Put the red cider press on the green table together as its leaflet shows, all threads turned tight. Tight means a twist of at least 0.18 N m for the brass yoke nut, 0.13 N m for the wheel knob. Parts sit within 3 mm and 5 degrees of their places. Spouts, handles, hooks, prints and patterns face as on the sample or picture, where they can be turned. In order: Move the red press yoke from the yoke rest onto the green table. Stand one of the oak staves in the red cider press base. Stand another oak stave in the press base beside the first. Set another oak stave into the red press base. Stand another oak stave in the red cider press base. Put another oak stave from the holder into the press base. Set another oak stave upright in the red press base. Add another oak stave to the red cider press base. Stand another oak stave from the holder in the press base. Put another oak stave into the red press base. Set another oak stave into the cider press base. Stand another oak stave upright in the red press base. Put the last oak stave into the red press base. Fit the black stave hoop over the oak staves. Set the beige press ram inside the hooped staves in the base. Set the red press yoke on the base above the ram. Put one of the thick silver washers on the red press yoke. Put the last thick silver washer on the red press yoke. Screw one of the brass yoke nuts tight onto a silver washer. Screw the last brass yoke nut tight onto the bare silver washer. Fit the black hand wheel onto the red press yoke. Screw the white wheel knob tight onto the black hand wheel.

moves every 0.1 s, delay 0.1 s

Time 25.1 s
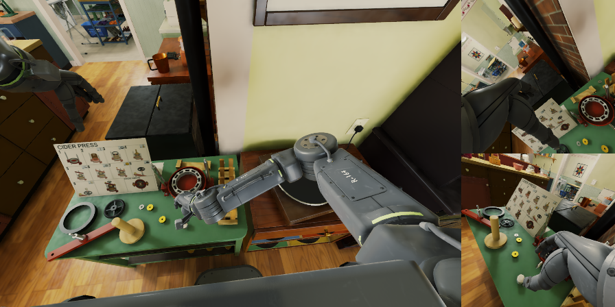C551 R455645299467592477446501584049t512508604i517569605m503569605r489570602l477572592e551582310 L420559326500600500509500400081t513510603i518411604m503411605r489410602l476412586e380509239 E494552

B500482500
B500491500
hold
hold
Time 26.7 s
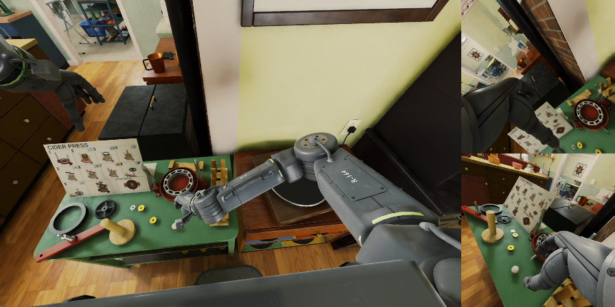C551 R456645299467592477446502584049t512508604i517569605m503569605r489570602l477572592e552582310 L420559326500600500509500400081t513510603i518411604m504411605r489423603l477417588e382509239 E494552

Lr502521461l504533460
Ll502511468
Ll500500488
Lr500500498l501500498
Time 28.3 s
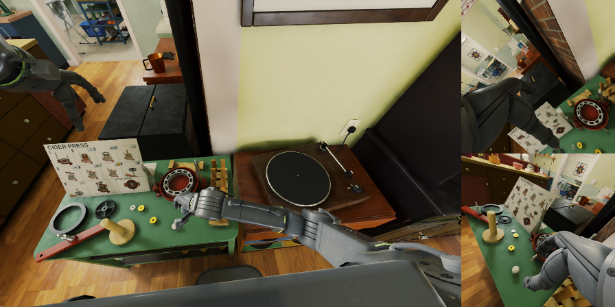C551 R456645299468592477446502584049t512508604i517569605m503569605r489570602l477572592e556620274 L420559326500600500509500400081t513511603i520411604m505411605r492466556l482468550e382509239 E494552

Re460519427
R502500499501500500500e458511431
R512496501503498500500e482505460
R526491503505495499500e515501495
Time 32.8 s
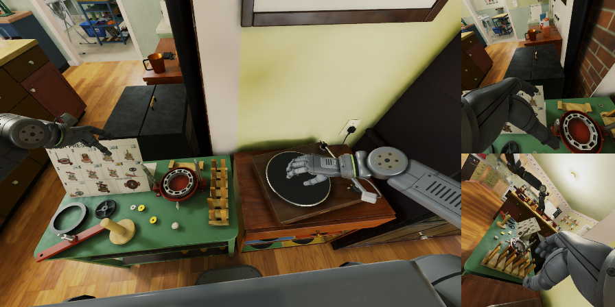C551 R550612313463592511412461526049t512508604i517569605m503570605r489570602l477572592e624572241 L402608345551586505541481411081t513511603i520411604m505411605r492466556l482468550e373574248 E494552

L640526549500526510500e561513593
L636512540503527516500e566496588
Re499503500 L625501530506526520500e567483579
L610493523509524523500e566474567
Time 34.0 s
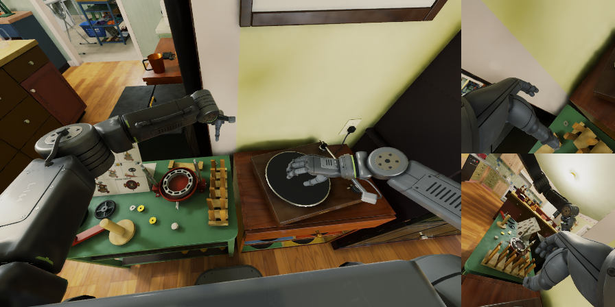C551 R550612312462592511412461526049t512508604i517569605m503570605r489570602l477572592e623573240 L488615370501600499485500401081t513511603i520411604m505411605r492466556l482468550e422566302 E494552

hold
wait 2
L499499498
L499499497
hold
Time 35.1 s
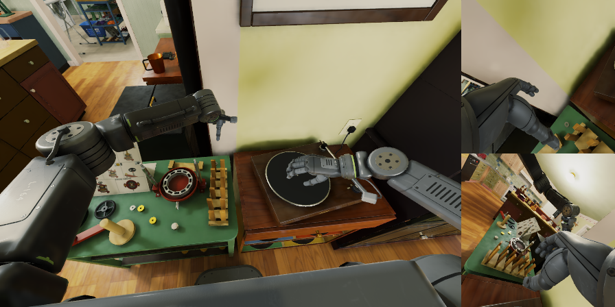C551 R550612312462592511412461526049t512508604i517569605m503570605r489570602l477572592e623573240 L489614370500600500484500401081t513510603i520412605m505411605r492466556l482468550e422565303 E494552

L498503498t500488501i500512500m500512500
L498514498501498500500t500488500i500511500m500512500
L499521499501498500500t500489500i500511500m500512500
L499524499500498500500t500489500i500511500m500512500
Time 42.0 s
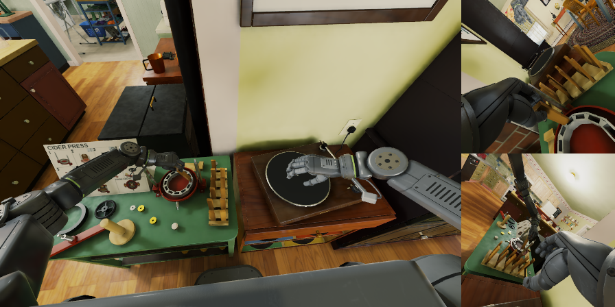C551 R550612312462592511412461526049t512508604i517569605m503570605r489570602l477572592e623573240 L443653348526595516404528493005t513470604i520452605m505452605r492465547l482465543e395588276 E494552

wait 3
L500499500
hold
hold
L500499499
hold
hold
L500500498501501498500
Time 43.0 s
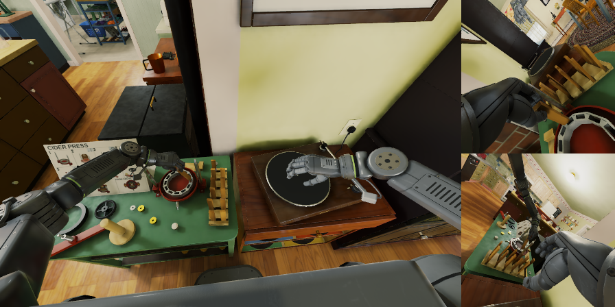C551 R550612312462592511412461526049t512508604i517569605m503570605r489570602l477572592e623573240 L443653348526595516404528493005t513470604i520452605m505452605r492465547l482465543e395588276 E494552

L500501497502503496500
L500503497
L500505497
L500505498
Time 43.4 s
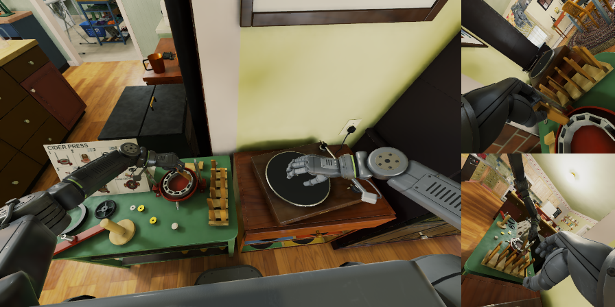C551 R550612312462592511412461526049t512508604i517569605m503570605r489570602l477572592e623573240 L443654348530594517405531496005t513470604i520452605m505452605r492465547l482465543e395589276 E494552

L500505498
L499503497
L497502495
L496501494
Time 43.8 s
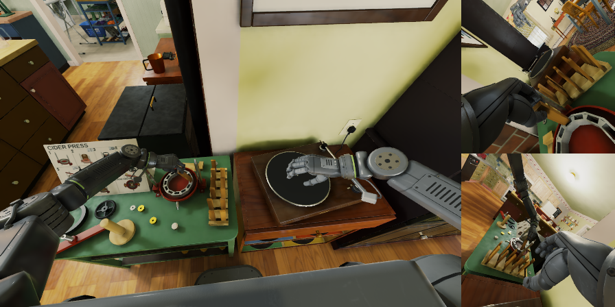C551 R550612312462592511412461526049t512508604i517569605m503570605r489570602l477572592e623573240 L443656348530594517405531496005t513470604i520452605m505452605r492465547l482465543e396591276 E494552

L496500495500500501500
L502499499497500505500
L509498504493500510500
L515497508491500514500
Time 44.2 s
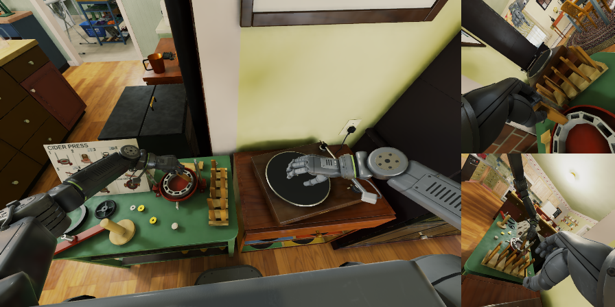C551 R550612312463592511412461526049t512508604i517569605m503570605r489570602l477572592e623573240 L443656347527595516404528496005t513470604i520451605m505452605r492465547l482465543e396590275 E494552

L517498510490500515500
L513498509491500512500
L508499508493500508500
L503499505495500504500
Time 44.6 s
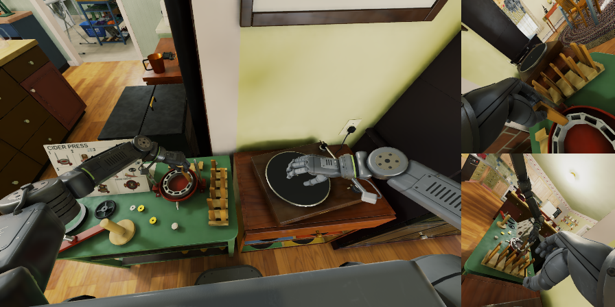C551 R550612312462592511412461526049t512508604i517569605m503570605r489570602l477572592e623573240 L447656349512599505401513493005t513470604i520451605m505452605r492465547l482465543e400586282 E494552

L502501503
L501509501t500489496r499499499
L501517501
L501516500
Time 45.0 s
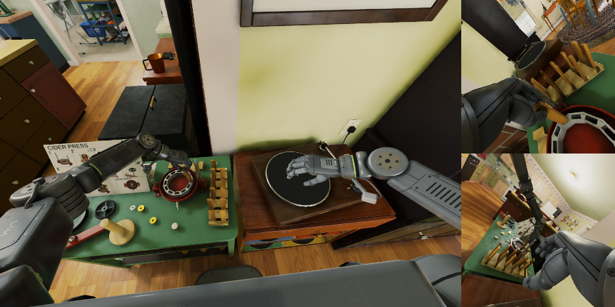C551 R550612312463592511412461526049t512508604i517569605m503570605r489570602l477572592e623573240 L448657351510599502401510493005t513470604i520452605m505452605r491464547l481465543e404586286 E494552

hold
hold
hold
hold
hold
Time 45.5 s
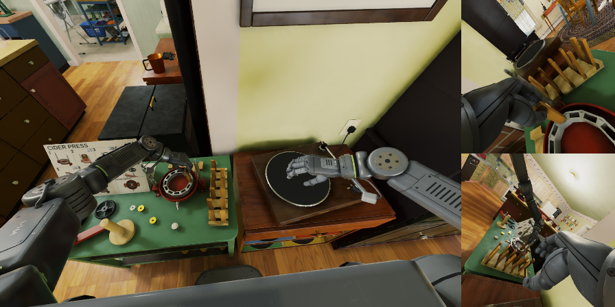C551 R550612312462592511412461526049t512508604i517569605m503570605r489570602l477572592e623573240 L448661351510599502401510493005t512469604i520452605m505452605r491464547l481465542e406588286 E494552

L499501499t501492498i499505499m500505498
Lt500497499i500502499m500502499
Lt500501500i500499500m500499500
Lt500501500
Lt500502500i500498500m500498500
Lt500503500i500498500m500498500
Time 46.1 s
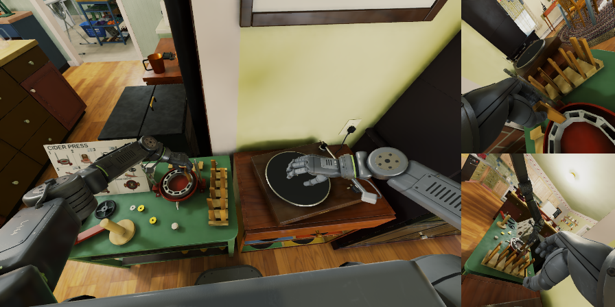C551 R550612312462592511412461526049t512508604i517569605m503570605r489570602l477572592e623573240 L448661351510599502401510493008t512471604i520450605m505450605r491464547l481465542e406588286 E494552

Li500498500m500498500
hold
L499492498m500498500r500500501l500500501e495493501
L498480498500499500500m500499500r500502505l501502504
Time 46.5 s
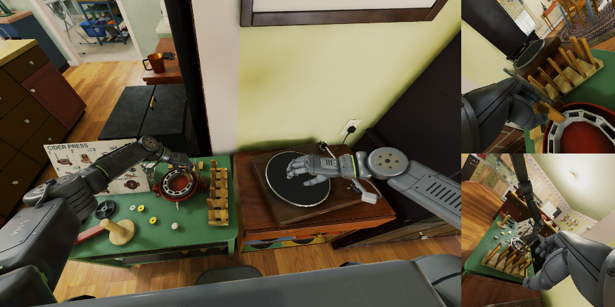C551 R550612312462592511412461526049t512508604i517569605m503570605r489570602l477572592e623573240 L448661351510599502401510493013t512473604i520448605m505448605r491464547l481465542e407589286 E494552

L497470499500494500500t500505500i500495500m500495500r500501504l500501503
L497467500500487501500m500495500r500501506l501501505
L498467501500481501500r500501504
L500469504500477501500i500498500r500501504l501501503
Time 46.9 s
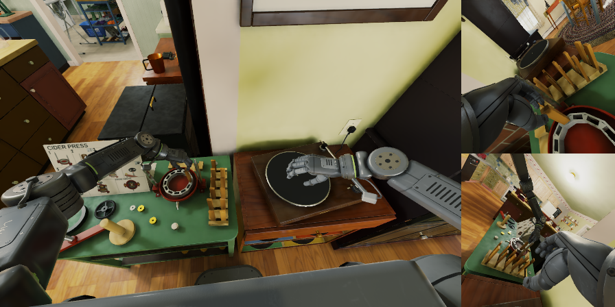C551 R550612312462592511412461526049t512508604i517569605m503570605r489570602l477572592e623573240 L447654351509600502401510487020t512477604i520444605m505444605r491465551l482467546e400584285 E494552

L503473509499476500500r500500502l500500501
L507479515499476500500r500500501l500500501
L510487520499476500500l500500501e502484510
L513495523499475501500e509487514
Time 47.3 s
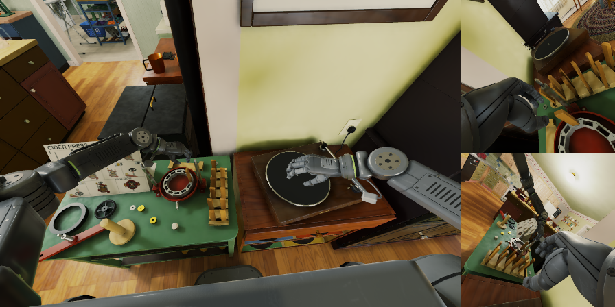C551 R550612312462592511412461526049t512508604i517569605m503570605r489570602l477572592e623573240 L448645354507600504408508462023t512478604i520442605m505442605r491466555l482467549e394578283 E494552

L514502524499475501500e514489517
L515506523500475501500
L518508521500476501500
L521509518500476501500
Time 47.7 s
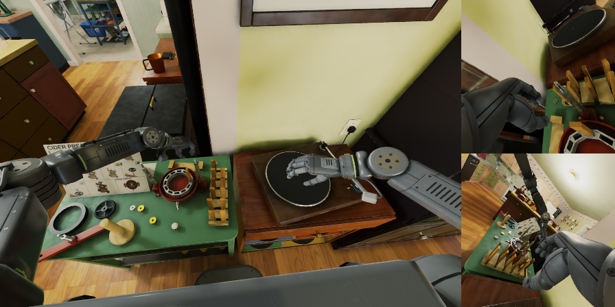C551 R550612312463592511412461526049t512508604i517569605m503570605r489570602l477572592e623573240 L452644362505600504422506437024t512478604i520442605m505442605r491466555l482467550e398573287 E494552

L523510514499476501500
L525510511499475501500
L526510508499475500500
L527510505499475500500
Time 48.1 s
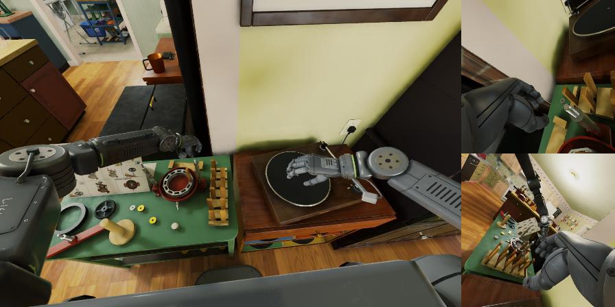C551 R550612312463592511412461526049t512508604i517569605m503570605r489570602l477572592e623573240 L460648368502600504442504419024t512478604i520442605m505442605r491466555l482467550e405571294 E494552

L528509502500475500500
L528510500500475500500
L527511500500474500500
L525514499499475500500
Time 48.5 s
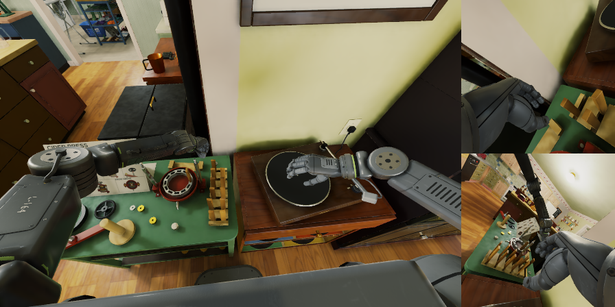C551 R550612312462592511412461526049t512508604i517569605m503570605r489570602l477572592e623573240 L469651369501600502467503406024t512478604i520442605m505442605r491466555l482467550e413577296 E494552

L521516499499476500500
L515518498499479500500
L509515498500484500500
L504509499500490500500
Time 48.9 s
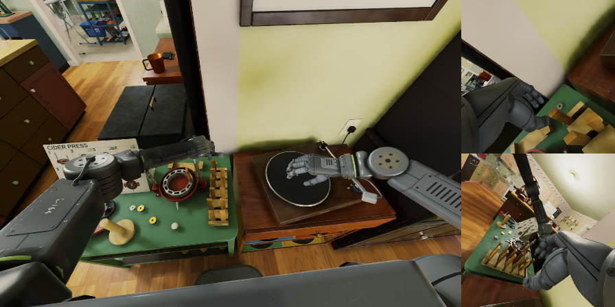C551 R550612312462592511412461526049t512508604i517569605m503570605r489570602l477572592e623573240 L476657369500600501494501400024t512478604i520442605m505442605r491466555l482467550e423584297 E494552

hold
hold
hold
hold
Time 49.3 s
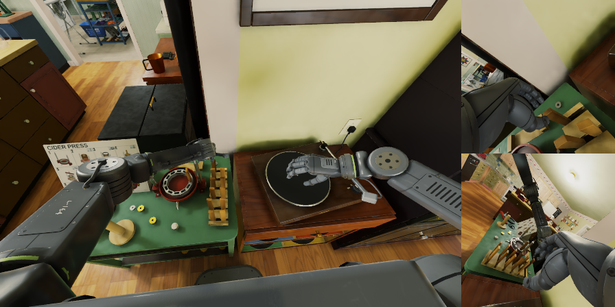C551 R550612312462592511412461526049t512508604i517569605m503570605r489570602l477572592e623573240 L478659369500600501503501400024t512478604i520442605m505442605r491466555l482467550e427586297 E494552

L498509500e506501501
L497518502500501500500t500498500i500503500m500503500
L497525502t500496500i500505500m500505500
L498524501i500505500m500505500
L499518499t500496500i500505500m500505500
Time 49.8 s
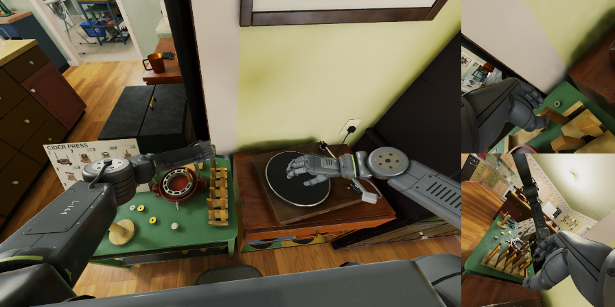C551 R550612312462592511412461526049t512508604i517569605m503570605r489570602l477572592e623573240 L477664370500600501502501400020t512477604i520445605m505444605r491466555l482467550e429587297 E494552

Lt500497500i500505500m500505500
Lt500497500i500505500m500505500
Lt500497500i500506500m500506500
Lt500496501i500506500m500506500
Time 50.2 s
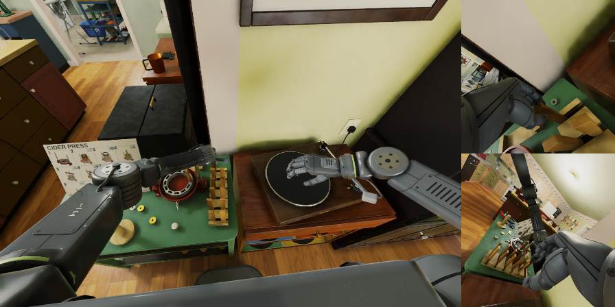C551 R550612312462592511412461526049t512508604i517569605m503570605r489570602l477572592e623573240 L477668370500600501502501400009t512473604i520451606m505451606r491466555l482467550e432590296 E494552

Lt501500500i500504500m500502500
Lt501494498i499502498m500502498
L499497499t501489496i499503498m500503497r500500498l501500498
L499485499t501486495i499504498m500504497
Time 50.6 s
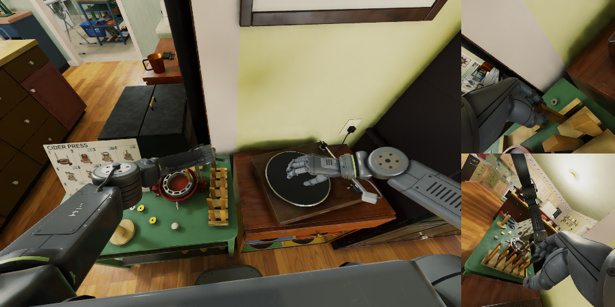C551 R550612312462592511412461526049t512508604i517569605m503570605r489570602l477572592e623573240 L477668370500600501502501400007t513474605i520454606m505454606r491466555l482467550e432590296 E494552

L498471499501502499500t501488496i499505498r500500497
L493463499502508498500t501488496i499507497m499506497l501500498
L486462500504515497500r500500498e463477500
L477468502505520496500r500500498l500500498e460477497
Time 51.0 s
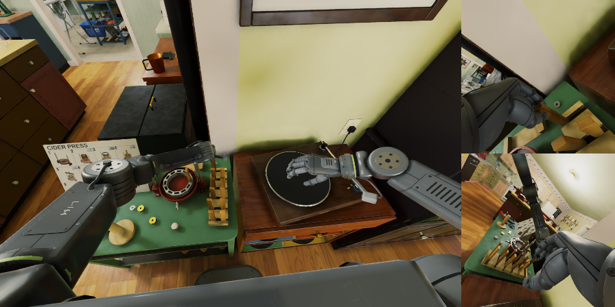C551 R550612312462592511412461526049t512508604i517569605m503570605r489570602l477572592e623573239 L477661370501600502499502400005t513471604i520453605m506453605r491466552l482467548e427586296 E494552

L468476504506523496500e460478494
L463484504506524495500i498506498r500500498l500500498e464479493
L460490503505524495500
L464493500505521495500r500499498l500499498
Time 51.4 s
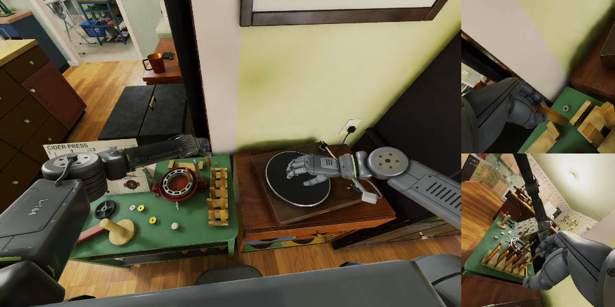C551 R550612312462592511412461526049t512508604i517569605m503570605r489570602l477572592e623573240 L468653371506600507475508403005t512471604i521454605m505453605r492466551l482467546e414579295 E494552

L469494498504517495500
L473495496504514496500e486485497
L473495494503513496500m500506498r500499499l500499499e482504488
L473495489503515496500
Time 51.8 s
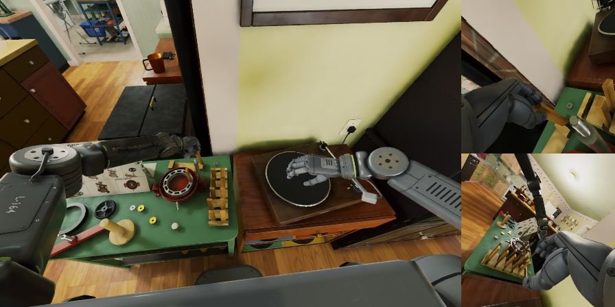C551 R550612312462592511412461526049t512508604i517569605m503570605r489570602l477572592e623573240 L458651372513599509455514412005t512471604i520453605m505453605r492466549l482466544e407572294 E494552

L471495483503518495500
L470494477504522493500
L469494472504524492500r500499499l500499500
L470496470504525492500
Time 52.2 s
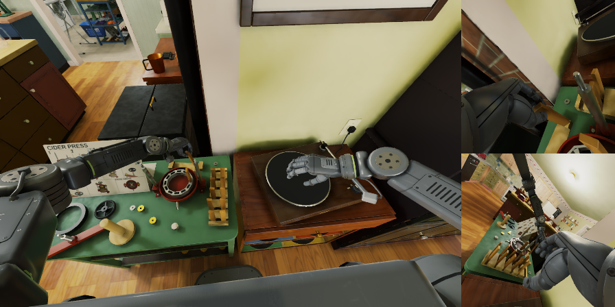C551 R550612312462592511412461526049t512508604i517569605m503570605r489570602l477572592e623573239 L449650367519598509441519422005t512471604i520453605m505453606r492465548l482465543e398580285 E494552

L473499471504524493500
L481506477503518494500
L490512485
L497512492500505498500
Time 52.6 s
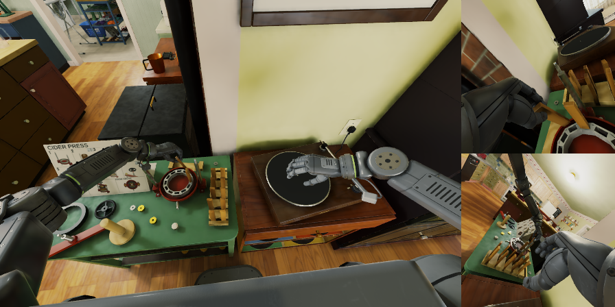C551 R550612312462592511412461526049t512508604i517569605m503570605r489570602l477572592e623573240 L440650359529595506424527440005t512471604i520453605m505453606r492464547l481465543e395587277 E494552

hold
hold
L500500498
hold
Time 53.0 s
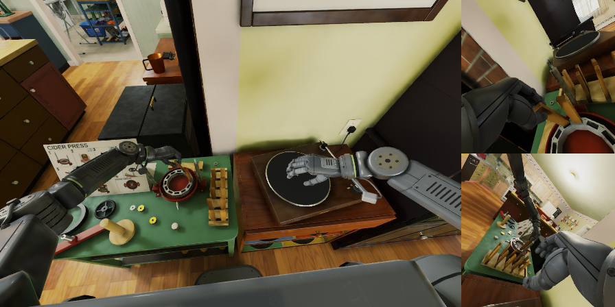C551 R550612312462592511412461526049t512508604i517569605m503570605r489570602l477572592e623573240 L440653357531595505422528444005t512471604i520453605m505453606r492464547l481465543e396590276 E494552

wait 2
L500500499502499499500
L501501499503498498500
L501504499503498498500
L501506499
